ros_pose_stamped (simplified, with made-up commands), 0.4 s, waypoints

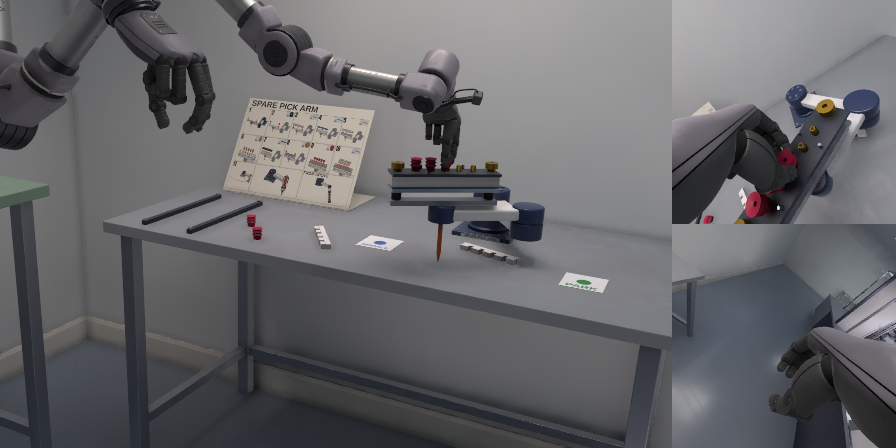R 480 -320 409, 1 0 -100, 100 -1 1, 32, tips 15 23 124, 23 71 125, 5 71 125, -11 40 66, -27 37 59. L 588 461 241, 0 1 -100, 17 -99 -1, 16, tips 14 -30 124, 22 -60 125, 5 -61 124, -12 -43 55, -28 -40 51. Base. Camera 1105 -1107 564, -43 86 -28, 89 45 3
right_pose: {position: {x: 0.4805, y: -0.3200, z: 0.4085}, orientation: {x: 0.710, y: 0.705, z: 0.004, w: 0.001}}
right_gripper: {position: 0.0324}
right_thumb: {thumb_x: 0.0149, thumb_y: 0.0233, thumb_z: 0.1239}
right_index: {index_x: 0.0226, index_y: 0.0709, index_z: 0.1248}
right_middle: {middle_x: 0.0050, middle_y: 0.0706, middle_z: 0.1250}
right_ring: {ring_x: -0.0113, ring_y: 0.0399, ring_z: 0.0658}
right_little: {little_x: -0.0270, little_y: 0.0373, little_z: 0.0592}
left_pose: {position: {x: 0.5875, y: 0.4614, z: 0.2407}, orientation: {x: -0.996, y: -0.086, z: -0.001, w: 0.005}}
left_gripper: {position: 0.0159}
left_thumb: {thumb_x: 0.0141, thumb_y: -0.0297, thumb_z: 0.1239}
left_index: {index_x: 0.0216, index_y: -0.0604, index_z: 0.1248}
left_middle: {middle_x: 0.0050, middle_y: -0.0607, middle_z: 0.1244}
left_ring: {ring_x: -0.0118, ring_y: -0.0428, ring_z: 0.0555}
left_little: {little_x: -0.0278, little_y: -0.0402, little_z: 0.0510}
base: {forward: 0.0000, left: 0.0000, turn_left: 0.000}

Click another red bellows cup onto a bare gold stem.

right_pose: {position: {x: 0.4799, y: -0.3204, z: 0.4083}, orientation: {x: 0.710, y: 0.705, z: 0.003, w: 0.000}}
right_gripper: {position: 0.0325}
right_thumb: {thumb_x: 0.0149, thumb_y: 0.0228, thumb_z: 0.1239}
right_index: {index_x: 0.0228, index_y: 0.0701, index_z: 0.1248}
right_middle: {middle_x: 0.0050, middle_y: 0.0708, middle_z: 0.1250}
right_ring: {ring_x: -0.0115, ring_y: 0.0405, ring_z: 0.0652}
right_little: {little_x: -0.0271, little_y: 0.0375, little_z: 0.0591}
left_pose: {position: {x: 0.5850, y: 0.4608, z: 0.2281}, orientation: {x: -0.996, y: -0.086, z: 0.001, w: 0.001}}
left_gripper: {position: 0.0007}
left_thumb: {thumb_x: 0.0184, thumb_y: -0.0574, thumb_z: 0.1133}
left_index: {index_x: 0.0206, index_y: -0.0472, index_z: 0.1197}
left_middle: {middle_x: 0.0050, middle_y: -0.0483, middle_z: 0.1191}
left_ring: {ring_x: -0.0116, ring_y: -0.0424, ring_z: 0.0558}
left_little: {little_x: -0.0274, little_y: -0.0398, little_z: 0.0512}
